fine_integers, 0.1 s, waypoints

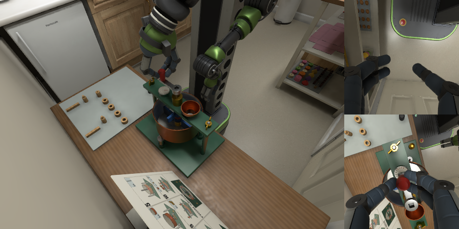R 460 246 1077, -8 -15 -99, -98 21 5, 10, tips 0 -14 144, 12 13 146, -12 14 145. L 153 221 726, 0 0 -100, -100 1 0, 36, tips 0 27 146, 12 -26 147, -12 -26 147. Base. Camera 711 583 1429, -39 -46 -80, -73 68 -4
46040,24555,107672,18843,-23140,933,1043,0,-1438,14416,1151,1270,14595,-1151,1359,14523,15276,22121,72614,22138,-22260,31,3616,0,2689,14584,1151,-2637,14666,-1151,-2638,14691,0,0,0

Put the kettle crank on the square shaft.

45967,24498,106033,18793,-23112,842,8,0,633,13466,1151,-760,13617,-1151,-572,13581,15282,22078,72620,22136,-22298,182,3704,0,2740,14544,1151,-2628,14672,-1151,-2630,14697,18,-30,-14
